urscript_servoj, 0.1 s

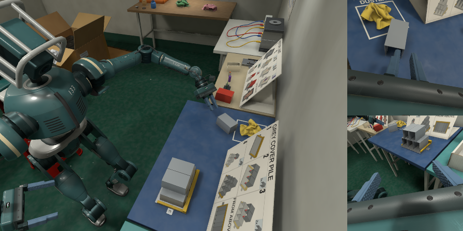R joints -32 51 47 137 -64 63 -42, 328 -252 201, 49 80 -35, 86 -52 1, 110. L joints 79 79 -91 74 -50 39 -53, 565 504 97, 70 -34 -63, -44 -90 0, 22. Torso joints 306. Base. Camera 824 -278 826, -39 60 -70, 86 52 -4
servoj([-0.5566, 0.8910, 0.8135, 2.3939, -1.1161, 1.0961, -0.7320]) # right
rq_move(0) # right
servoj([1.3872, 1.3790, -1.5858, 1.2965, -0.8658, 0.6751, -0.9284]) # left
rq_move(205) # left
set_torso([0.306])
set_base([0.000, 0.000, 0.0000])

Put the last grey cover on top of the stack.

servoj([-0.5562, 0.8922, 0.8125, 2.3936, -1.1165, 1.0953, -0.7314]) # right
servoj([1.3696, 1.3669, -1.5856, 1.2840, -0.8510, 0.6614, -0.9460]) # left
